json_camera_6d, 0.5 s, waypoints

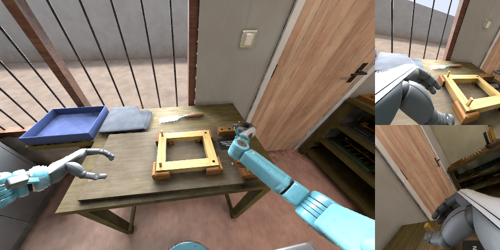R 295 -2 697, -10 -42 90, 99 -7 7, 27, tips 15 26 124, 21 68 125, 4 68 125. L -279 140 430, 81 37 45, 10 68 -73, 56, tips 15 -11 124, 21 -82 126, 4 -82 126. Base. Head -9 43. Camera 576, 0 -73 -68
{"right": {"position": [0.295, -0.002, 0.697], "rotation": [-0.033, -0.904, -0.427, 0.995, -0.072, 0.075], "gripper": 0.027, "thumb": [0.015, 0.026, 0.124], "index": [0.021, 0.068, 0.125], "middle": [0.004, 0.068, 0.125]}, "left": {"position": [-0.279, 0.140, 0.430], "rotation": [0.574, -0.640, -0.511, 0.103, 0.675, -0.730], "gripper": 0.056, "thumb": [0.015, -0.011, 0.124], "index": [0.021, -0.082, 0.126], "middle": [0.004, -0.082, 0.126]}, "base": [0.000, 0.000, 0.000], "head": [-0.151, 0.749]}

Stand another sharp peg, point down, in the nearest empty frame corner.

{"right": {"position": [0.294, -0.006, 0.712], "rotation": [-0.033, -0.894, -0.447, 0.995, -0.073, 0.074], "gripper": 0.027, "thumb": [0.016, 0.027, 0.124], "index": [0.021, 0.068, 0.125], "middle": [0.004, 0.068, 0.125]}, "left": {"position": [-0.279, 0.140, 0.430], "rotation": [0.574, -0.640, -0.511, 0.103, 0.676, -0.730], "gripper": 0.056, "thumb": [0.015, -0.011, 0.124], "index": [0.021, -0.083, 0.126], "middle": [0.004, -0.083, 0.126]}, "base": [0.000, 0.000, 0.000], "head": [-0.151, 0.749]}
